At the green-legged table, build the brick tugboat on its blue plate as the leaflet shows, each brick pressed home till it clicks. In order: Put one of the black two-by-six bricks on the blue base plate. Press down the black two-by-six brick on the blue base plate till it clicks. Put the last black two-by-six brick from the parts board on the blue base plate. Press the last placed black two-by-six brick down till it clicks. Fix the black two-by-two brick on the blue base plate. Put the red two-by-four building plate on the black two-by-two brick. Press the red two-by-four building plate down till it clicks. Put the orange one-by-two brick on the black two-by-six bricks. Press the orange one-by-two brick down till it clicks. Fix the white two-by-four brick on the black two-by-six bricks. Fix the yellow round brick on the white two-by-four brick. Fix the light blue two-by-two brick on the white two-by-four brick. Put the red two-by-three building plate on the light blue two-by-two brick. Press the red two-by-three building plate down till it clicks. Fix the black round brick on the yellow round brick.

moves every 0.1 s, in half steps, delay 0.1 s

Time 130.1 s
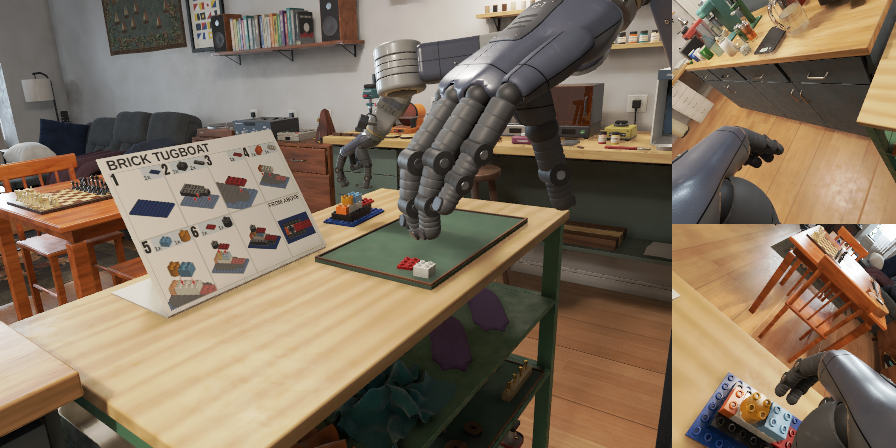C517 R507574584500600500418500557051t515514624i524579625m506579626r490541561l478540555e528504501 L524527340500600500597500526096t515512623i521394624m504394625r487393622l472396602e584543347

R526488397500496500500r500500502
R525494395498496498500r500500502l500501503
R526496397498494498500r500500502l501500502e511490409
R528500397498494500500r500500502e517488409
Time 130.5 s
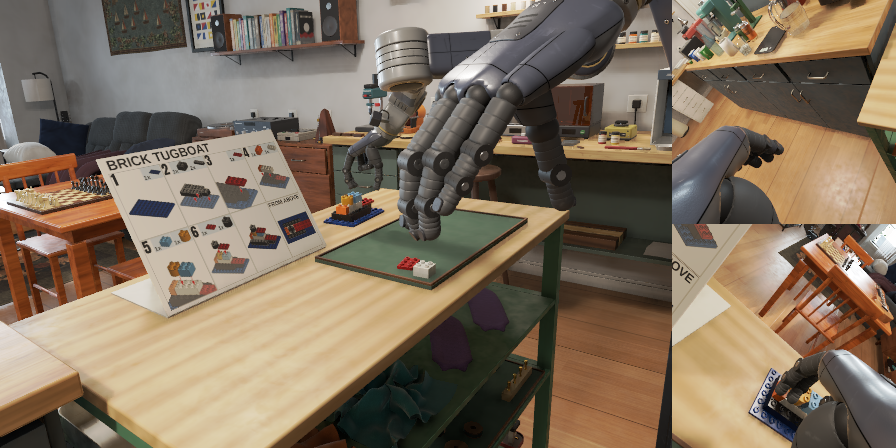C517 R512572562500600500416500554052t515513624i524580625m506580626r490541563l478539559e527501480 L524527340500600500597500526096t515512623i521394624m504394625r487393622l472396602e583544347

R528502397500496500500r500500502e525488406
R526502397500496498500r500500502e533490404
R526500397498494500500e541488403
R526502397498494500500e549484408
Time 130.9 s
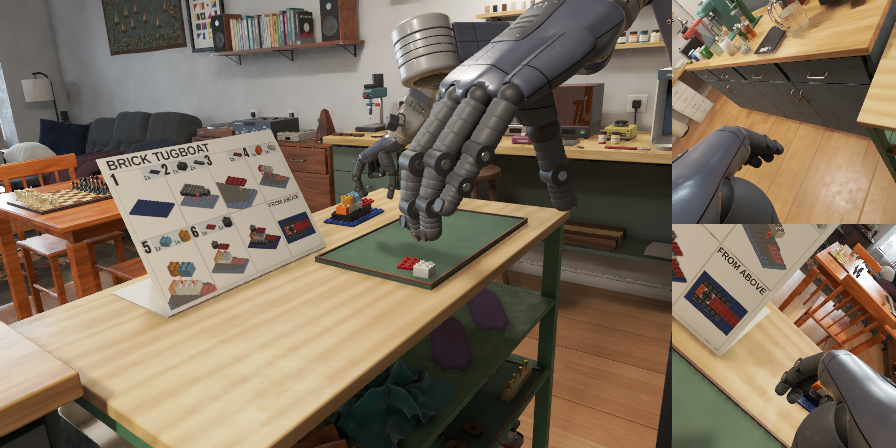C517 R518572538500600501414500551052t515513624i524580625m506580626r490541566l479539560e533498459 L524527340500600500597500526096t515512623i521394624m504394625r487393622l472396602e584543347

R526506399e561484406
R526508399500496498500e574484409
R526514399500494498500e583482413
R524520402e590486424
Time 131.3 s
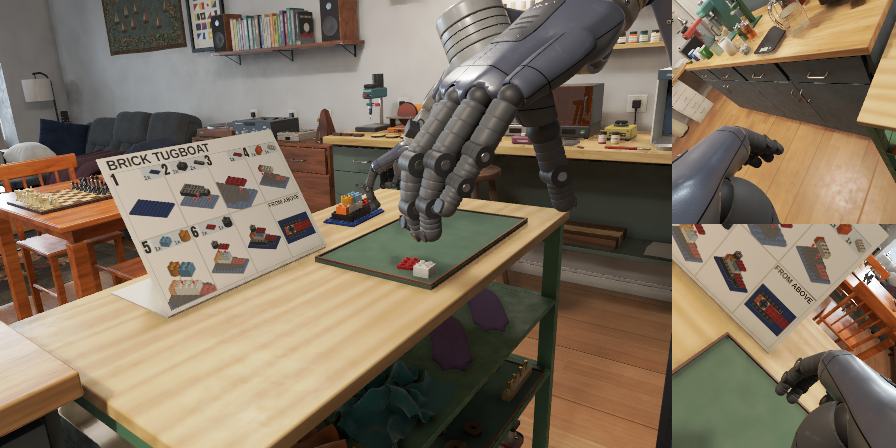C517 R523573515500600501412500548052t515513624i524580625m506580626r490541566l479539560e547495437 L524527339500600500597500526096t515512623i521394624m504394625r487393622l472396602e584543347

R522530412498496500500e586496435
R519534422e578498450
R516532443
R509524464
